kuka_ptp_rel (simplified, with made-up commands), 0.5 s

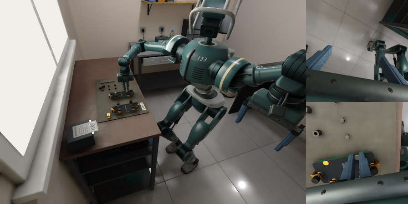R joints 61 72 -69 115 -101 87 145, 390 -336 42, 0 0 -100, -97 24 0, 11. L joints 21 123 -7 104 124 -97 8, 305 464 318, 0 0 -100, 0 -100 0, 110. Torso joints 321. Base. Camera 736 529 649, -44 -64 -62, -84 54 4

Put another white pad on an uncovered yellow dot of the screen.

R: PTP_REL {A1 0.24, A2 -0.97, A3 -0.03, A4 -0.32, A5 -0.03, A6 0.88, A7 0.13}
R: GRIP(8.3)
